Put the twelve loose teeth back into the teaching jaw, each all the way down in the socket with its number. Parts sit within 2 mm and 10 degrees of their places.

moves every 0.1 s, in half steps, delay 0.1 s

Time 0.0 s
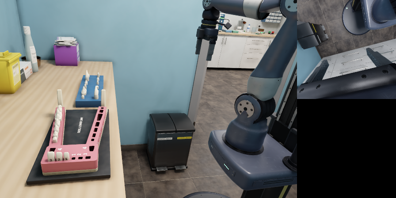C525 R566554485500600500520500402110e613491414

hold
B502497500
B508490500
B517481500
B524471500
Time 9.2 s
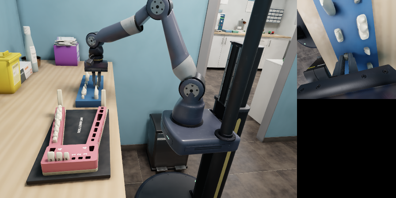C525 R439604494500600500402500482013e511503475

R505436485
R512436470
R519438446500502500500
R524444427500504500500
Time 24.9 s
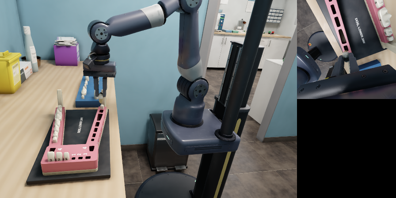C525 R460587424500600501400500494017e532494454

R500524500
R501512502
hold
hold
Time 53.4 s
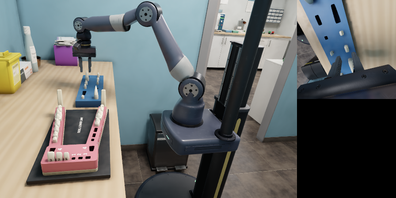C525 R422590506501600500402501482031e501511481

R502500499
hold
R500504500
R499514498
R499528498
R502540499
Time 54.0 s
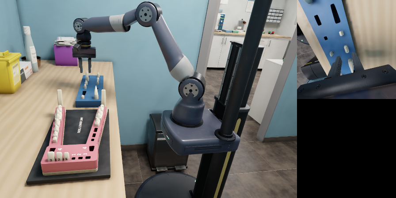C525 R422592506500600500402501482031e500511481

R502544499
R502544499
R500536500
R500528500
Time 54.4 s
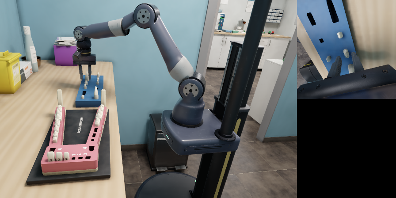C525 R422601505501600500402501482031e498513481

R502516499
R502508499
R503504501
hold
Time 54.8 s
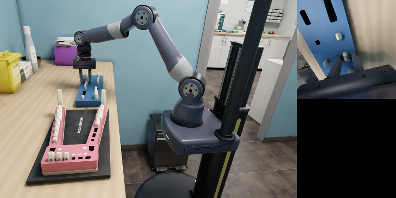C525 R422606505500600500402501482031e497514482

hold
R502498499498500501469
hold
hold
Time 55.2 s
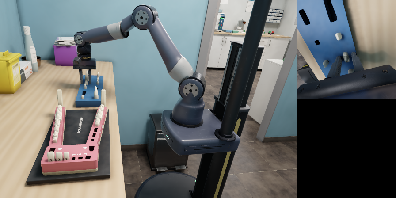C525 R422606505500600500402500482031e497515482

hold
hold
hold
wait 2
R502484499
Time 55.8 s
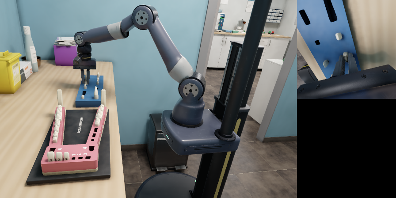C525 R422606505500600500402500482013e497515482

R502466499
R502450499
R503440497
R511440477
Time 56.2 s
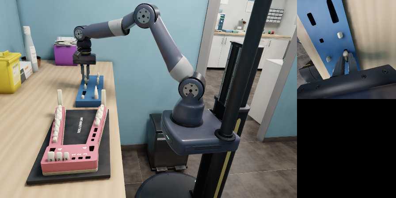C525 R422600505500600500402500482013e499513481

R519446453
R528458426
R535466410500502500500
R538472401500504500500
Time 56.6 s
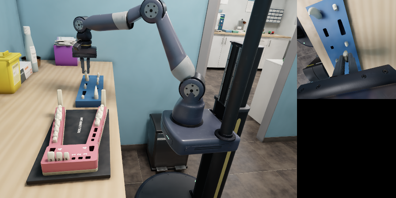C525 R426588493500600500402500482013e505507476

R537476397500504500500
R537480397500504500500
R537482399
R539484398497504499500
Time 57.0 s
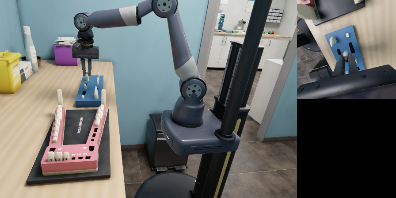C525 R433583473500600501401500485013e515500467

R538486396497504499500
R538488396500504500500
R537490397500504500500
R537490399
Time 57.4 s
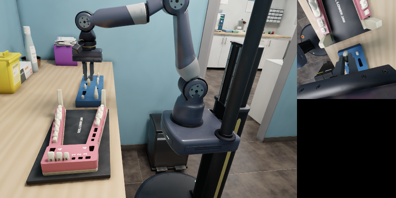C525 R443580447500600501401500489013e523497460

R537492397498502501500
R537494397498504501500
R537496397
R537498397497504499500
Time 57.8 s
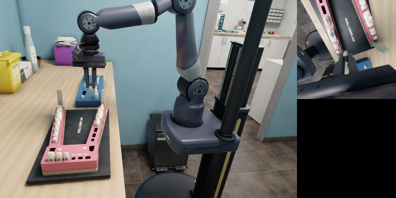C525 R451579424500600501400500491013e527496454

R537502397
R537508399500504500500
R535512404
R529522421498502501500
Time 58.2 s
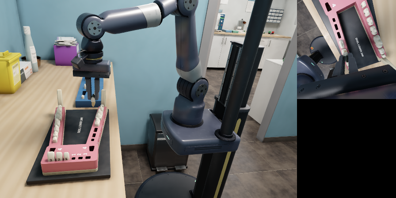C525 R458579404500600501400500493013e527497446

R520534444
R511544472
R504550492
R501540502
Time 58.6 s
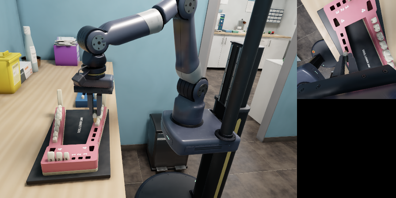C525 R463588391500600500400500494013e526499440

R501528502
R501512502
hold
hold
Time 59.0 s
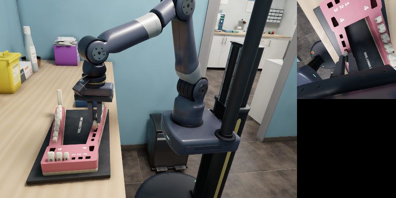C525 R462593391500600500400500494013e524500439

hold
hold
R500498504
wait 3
R501502502
R501506502
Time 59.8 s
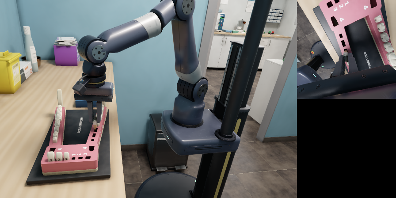C525 R462593391500600500400500494013e524500439

R501510502
R501510502
R501510502
R501510502
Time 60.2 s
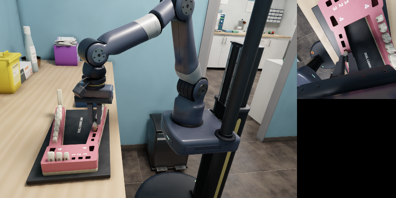C525 R462595391500600500400500494013e523500438

R501510502
R501510502
R501510502
R501508502
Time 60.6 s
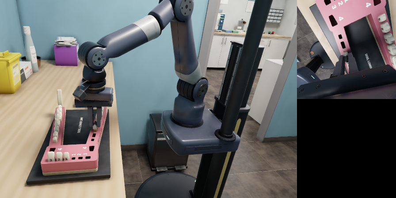C525 R462598391500600500400500494013e522501438

R501508504
R501510504
R501508502
hold
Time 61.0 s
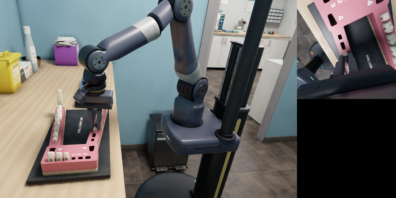C525 R462600391500600500400500494013e522501437

hold
R501498502
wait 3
R501498502500500500518
hold
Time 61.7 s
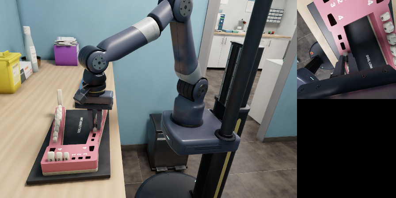C525 R462600391500600500400500494013e522501437

hold
R501500502
hold
hold
R501486502
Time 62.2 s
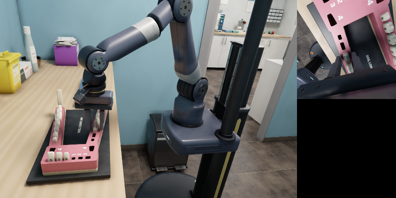C525 R462600391500600500400500494031e522501437

R501470504
R501452508
R497440516
R494442541
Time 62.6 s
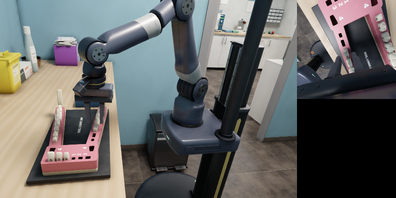C525 R462593392500600500400500494031e524500439

R487450569500498500500
R484462589
R482472601500498500500
R479480606500496500500
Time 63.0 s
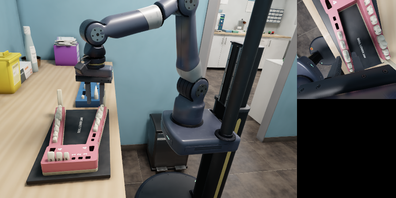C525 R459583407500600500400500493031e528497447

R479484606
R479488604502498499500
R479490606502498499500
R479492604502496499500
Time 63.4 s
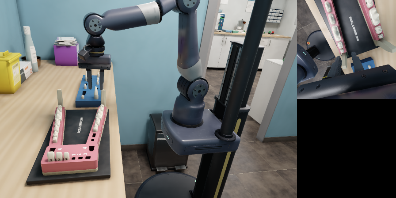C525 R454580431500600500400500491031e531495455

R479494604
R477496606500496500500
R479498606
R480500608503498501500
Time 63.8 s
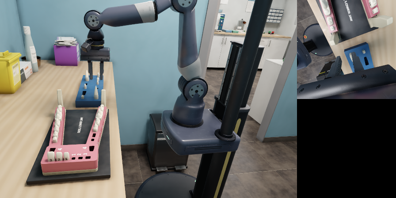C525 R449579451500600499401500488031e530494460

R479500606503496501500
R479500604
R478502602500498500500
R479504606500498500500
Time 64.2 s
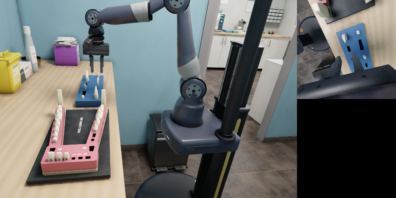C525 R444579477500600500401500486031e526496466

R479506606502496499500
R477508606
R479512604502498499500
R479516604500498500500
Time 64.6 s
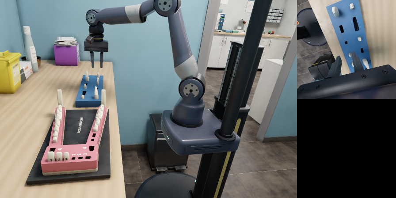C525 R439581500500600500401500484031e518499474

R480520597501496502500
R484526583
R489530562
R492530537
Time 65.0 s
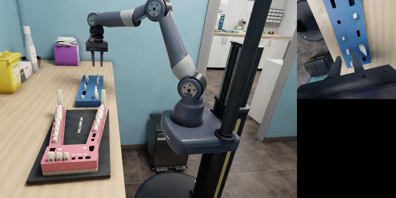C525 R435585518500600499402500482031e510505484

R497524514
R501514502
hold
hold
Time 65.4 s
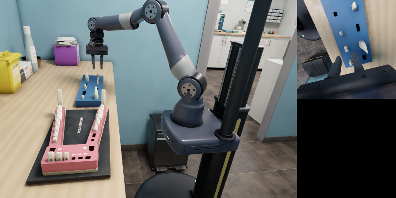C525 R434591523500600500402500482031e507508487

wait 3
R501498497
R500498496
hold
R502500499
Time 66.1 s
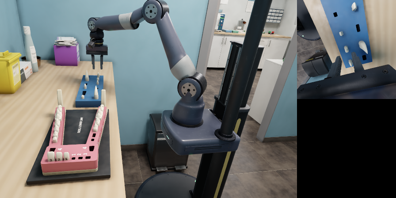C525 R434590523500600500402500482031e507508487

hold
hold
R502510499
R502522499
R503534501
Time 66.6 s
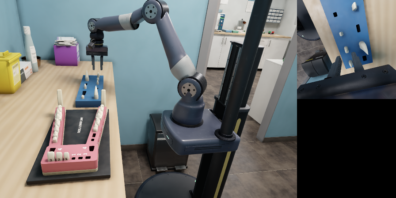C525 R434592523500600500402500482031e507508487

R501542502
R500544500
R500540500
R502532499
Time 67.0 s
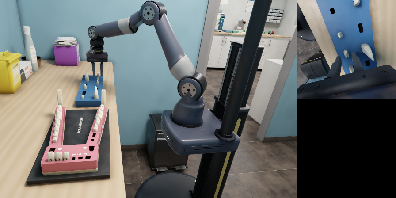C525 R434602523500600500402500482031e505510488

R502522499
R502514499
R502506499
R502502499
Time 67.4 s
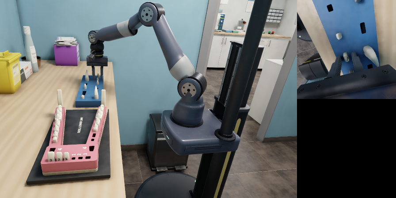C525 R434606523500600500402500482031e503511489

R502500499500500500469
hold
hold
hold
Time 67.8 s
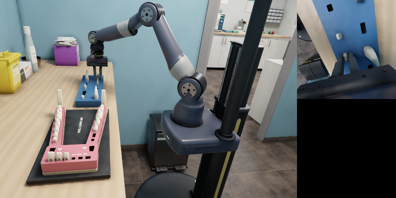C525 R434606523500600500402500482013e503512489

hold
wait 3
R500484500
R502468499
R502452499
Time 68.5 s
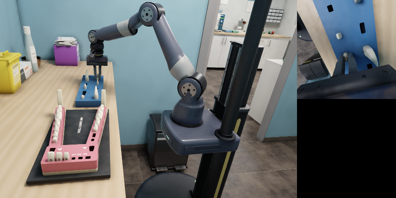C525 R434604523500600500402500482012e504511489

R503442497
R507442478
R510450458
R516458432
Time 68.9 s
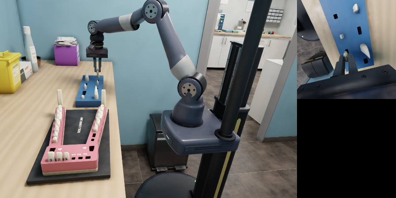C525 R434594521500600500402500482012e507508486

R519464414500502500500
R522468403
R523474400499504498500
R523476395
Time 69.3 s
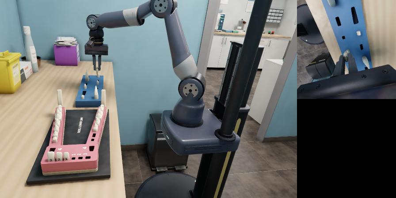C525 R438585501500600501401500483012e515501477

R521480396498502501500
R522482398498502501500
R524482397498504501500
R522484398
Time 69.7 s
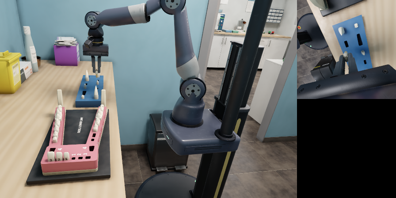C525 R443581478500600500401500485012e523497468

R522486398500502500500
R522488398499502498500
R521490396497504499500
R522492398
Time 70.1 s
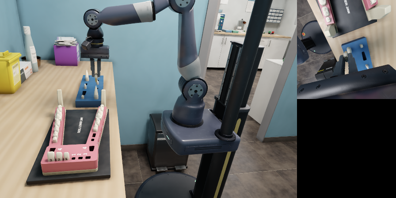C525 R448578455500600501401500488012e529495462

R522492398498502501500
R520492399500502500500
R520494399500504500500
R522498398
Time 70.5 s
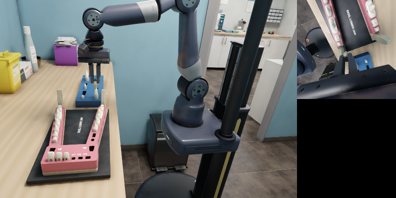C525 R453576432500600501401500490012e531494457

R522500398498502501500
R520502399498502501500
R522506398497504499500
R522512398
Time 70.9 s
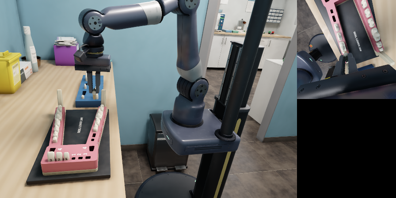C525 R457577408500600501400500492012e529496450

R520520403498502501500
R519534412
R515544426
R509548454
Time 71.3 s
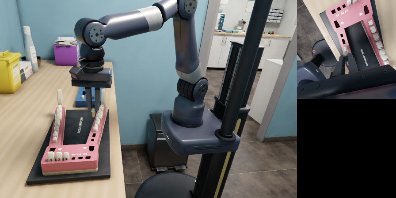C525 R462582390500600500400500494012e526499440

R505548479
R502540495
R501524502500502500500
R501512504
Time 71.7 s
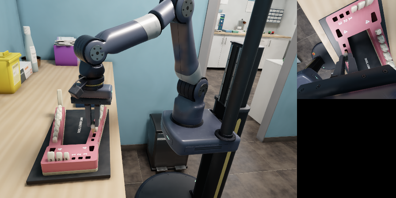C525 R463593383500600500400500494012e522502435

hold
hold
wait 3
R500498504
hold
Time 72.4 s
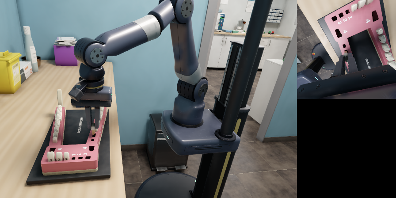C525 R463594383500600500400500495012e522502434

hold
R501498504
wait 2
R501504502
R503508501
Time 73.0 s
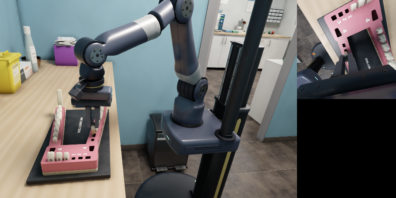C525 R463593383500600500400500495012e522502435

R503510501
R501508502
R501510502
R501510502
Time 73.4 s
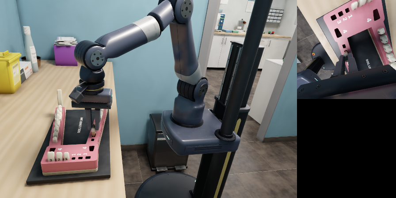C525 R463596383500600500400500495012e522502434

R501510502
R501508502
R501508504
R501510504
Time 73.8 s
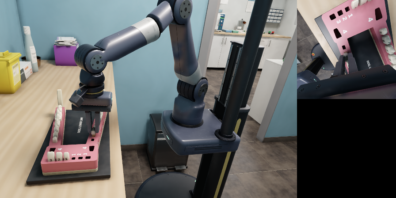C525 R463598383500600500400500495012e521503434

R501510502
R501508502
R501504502
hold
